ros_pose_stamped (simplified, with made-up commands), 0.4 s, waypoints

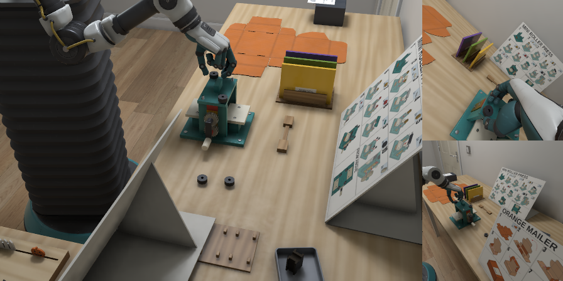R 510 -291 138, -1 -1 -100, 99 -17 0, 32, tips 14 24 124, 24 70 125, 6 72 125, -10 41 63, -22 39 57. Base. Camera 522 -1340 720, -2 79 -61, 100 1 -1
pose: {position: {x: 0.5100, y: -0.2910, z: 0.1379}, orientation: {x: 0.766, y: 0.643, z: -0.007, w: 0.003}}
gripper: {position: 0.0320}
thumb: {thumb_x: 0.0145, thumb_y: 0.0239, thumb_z: 0.1241}
index: {index_x: 0.0236, index_y: 0.0696, index_z: 0.1253}
middle: {middle_x: 0.0059, middle_y: 0.0724, middle_z: 0.1247}
ring: {ring_x: -0.0100, ring_y: 0.0406, ring_z: 0.0631}
little: {little_x: -0.0217, little_y: 0.0391, little_z: 0.0573}
base: {forward: 0.0000, left: 0.0000, turn_left: 0.000}

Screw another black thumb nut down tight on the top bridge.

pose: {position: {x: 0.5086, y: -0.2900, z: 0.1387}, orientation: {x: 0.427, y: 0.904, z: -0.001, w: 0.000}}
gripper: {position: 0.0290}
thumb: {thumb_x: 0.0146, thumb_y: 0.0259, thumb_z: 0.1241}
index: {index_x: 0.0236, index_y: 0.0670, index_z: 0.1253}
middle: {middle_x: 0.0062, middle_y: 0.0677, middle_z: 0.1247}
ring: {ring_x: -0.0100, ring_y: 0.0405, ring_z: 0.0657}
little: {little_x: -0.0210, little_y: 0.0391, little_z: 0.0594}
